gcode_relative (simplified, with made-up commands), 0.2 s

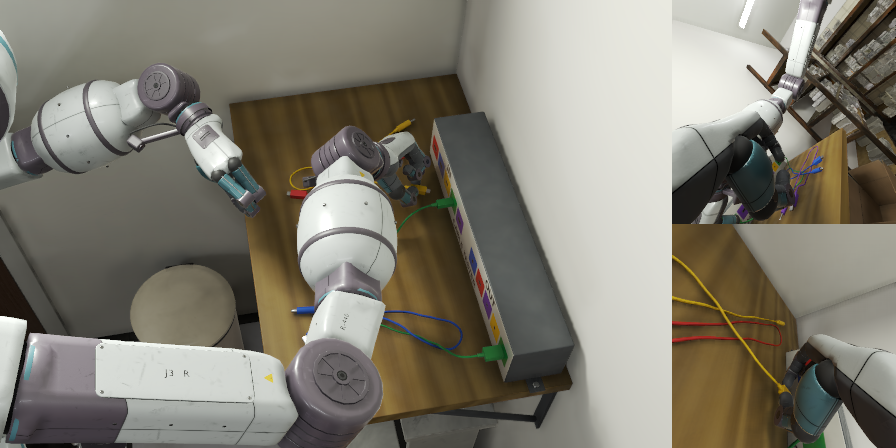R 726 250 24, 50 -21 -84, 46 88 6, 0, tips 24 43 133, 27 72 136, 9 54 86. L 421 185 116, 43 -50 -76, -26 73 -63, 6, tips 24 -39 133, 26 -77 135, 9 -55 93. Base. Camera 418 -640 1205, 10 58 -81, 98 -18 -1

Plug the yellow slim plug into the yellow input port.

T1 G91 G1 X1.2 Y0.0 Z18.4 A0.8 B2.3 C11.6 S0.6
T1 M100 (thumb) -0.1 -1.0 1.2
T1 M100 (index) 0.1 0.9 1.3
T1 M100 (middle) 0.0 0.2 -3.6
T2 G91 G1 X0.0 Y0.0 Z0.0 A0.0 B0.0 C0.0 S5.9
